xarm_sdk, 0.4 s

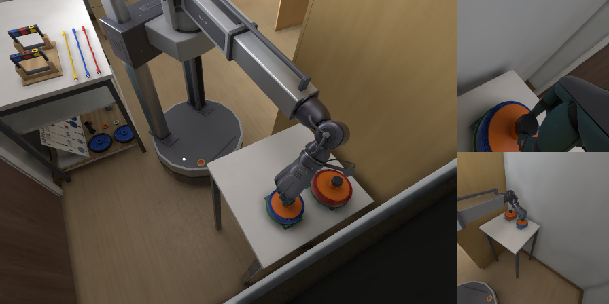R 755 -323 872, 1 1 -100, -14 -99 -1, 8, tips 15 26 122, 16 65 123, 7 32 72, -8 28 66, -17 31 57. Base. Camera 775 -644 1528, -33 43 -84, 77 64 2
arm.set_servo_cartesian([754.8, -322.9, 872.0, -179.5, -0.4, -8.3])
arm.set_gripper_position(69)
arm.move_thumb(15.2, 25.8, 122.0)
arm.move_index(15.6, 65.2, 122.7)
arm.move_middle(6.9, 31.5, 72.0)
arm.move_ring(-7.7, 28.1, 65.7)
arm.move_little(-16.7, 30.5, 57.4)
base.move(0.0, 0.0, 0.0)

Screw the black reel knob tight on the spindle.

arm.set_servo_cartesian([755.7, -321.9, 872.9, -180.4, 0.0, -35.8])
arm.set_gripper_position(0)
arm.move_thumb(18.7, 45.5, 115.6)
arm.move_index(18.2, 44.6, 116.9)
arm.move_middle(6.9, 32.5, 70.0)
arm.move_ring(-7.7, 29.1, 63.7)
arm.move_little(-16.2, 30.6, 57.8)
base.move(0.1, 0.1, 0.0)
